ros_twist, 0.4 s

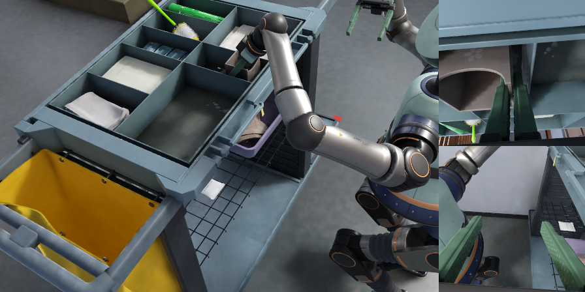R 289 -126 1116, -4 93 -37, 100 2 -5, 80. L 567 165 1093, 57 1 -82, -2 100 0, 4. Camera 5 993 1904, 42 -52 -74, -85 -52 -11

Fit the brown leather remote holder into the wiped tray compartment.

right_twist: {linear: {x: 0.000, y: 0.000, z: 0.000}, angular: {x: 0.00, y: 0.00, z: 0.00}}
right_gripper: {position: 0.080}
left_twist: {linear: {x: 0.003, y: -0.001, z: 0.001}, angular: {x: 0.01, y: 0.01, z: 0.00}}
left_gripper: {position: 0.014}
